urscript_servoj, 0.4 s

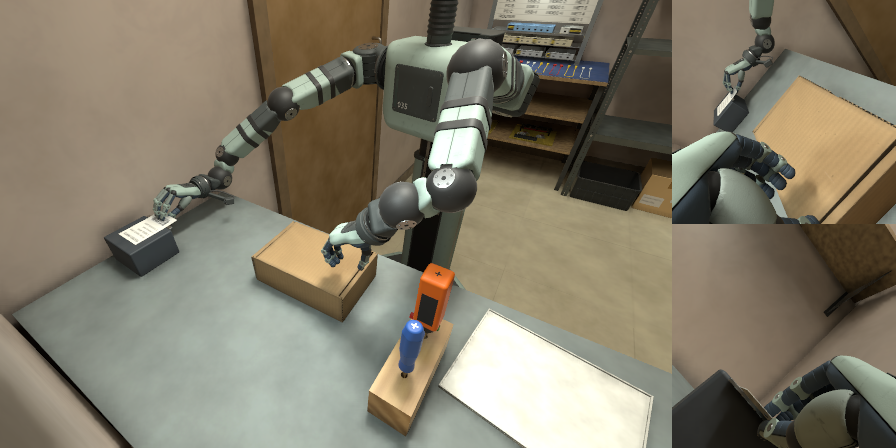R joints 81 13 -24 37 -31 55 1, 749 -318 879, 82 16 -56, 54 12 83, 2, tips 13 32 105, 17 47 106, 3 47 106, -11 45 103. L joints 115 5 -22 65 -67 -28 -43, 570 179 932, -3 -1 -100, -24 97 -1, 35, tips 12 -16 104, 18 -63 105, 3 -63 106, -11 -64 102. Torso joints 724. Base. Camera 922 507 1391, -55 -57 -61, -71 70 -2
servoj([1.4120, 0.2256, -0.4126, 0.6488, -0.5338, 0.9672, 0.0210]) # right
rq_move(248) # right
set_thumb([0.013, 0.032, 0.105]) # right
set_index([0.017, 0.047, 0.106]) # right
set_middle([0.003, 0.047, 0.106]) # right
set_ring([-0.011, 0.045, 0.103]) # right
servoj([2.0074, 0.0914, -0.3769, 1.1257, -1.1776, -0.4854, -0.7462]) # left
rq_move(143) # left
set_thumb([0.012, -0.016, 0.104]) # left
set_index([0.018, -0.063, 0.105]) # left
set_middle([0.003, -0.063, 0.106]) # left
set_ring([-0.011, -0.064, 0.102]) # left
set_torso([0.724])
set_base([0.000, 0.000, 0.0000])

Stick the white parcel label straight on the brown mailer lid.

servoj([1.4086, 0.2263, -0.4115, 0.6426, -0.5309, 0.9632, 0.0239]) # right
rq_move(255) # right
set_thumb([0.015, 0.053, 0.096]) # right
set_index([0.017, 0.033, 0.101]) # right
set_middle([0.004, 0.041, 0.103]) # right
set_ring([-0.010, 0.039, 0.101]) # right
servoj([2.0055, 0.0923, -0.3753, 1.1218, -1.1772, -0.4872, -0.7444]) # left
set_index([0.017, -0.063, 0.105]) # left
set_middle([0.003, -0.063, 0.105]) # left
